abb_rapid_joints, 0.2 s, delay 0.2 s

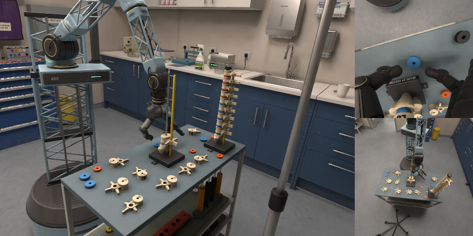R joints -34 47 -4 108 7 25 -67, 596 327 47, 0 1 -100, -3 100 1, 49, tips 0 -37 160, 30 125 157, 0 35 162, -30 121 160. Torso joints 570. Camera 1521 -140 557, -79 49 -36, 50 86 6
MoveAbsJ [-34.1,46.6,-3.7,108.2,7.2,25.4,-66.5], vmax, fine, tool0;
g_MoveTo 49.0;
Set_thumb [0.0,-37.4,159.8];
Set_index [30.3,124.8,156.7];
Set_middle [0.0,34.9,162.1];
Set_ring [-30.3,121.4,160.0];
Set_torso [570.4];

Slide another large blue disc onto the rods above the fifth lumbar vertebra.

MoveAbsJ [-33.6,49.9,-3.1,107.4,7.1,22.8,-66.5], vmax, fine, tool0;
g_MoveTo 46.7;
Set_thumb [0.0,-36.2,160.6];
Set_index [30.3,123.6,157.4];
Set_middle [0.0,34.2,161.9];
Set_ring [-30.3,124.3,157.0];
